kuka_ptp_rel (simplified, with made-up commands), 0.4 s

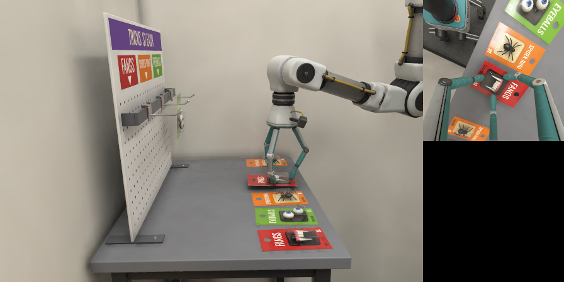R joints -6 6 3 115 5 -107 21, 375 -321 848, 5 -2 -100, 93 -37 5, 53, tips 0 -32 199, 30 17 199, -29 17 200. Torso joints 545. Base. Camera 808 487 1192, -28 -93 -25, -95 30 -5

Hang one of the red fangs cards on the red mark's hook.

PTP_REL {A1 -3.12, A2 -2.26, A3 -8.33, A4 3.86, A5 -14.68, A6 11.03, A7 5.71}
GRIP(38.2)
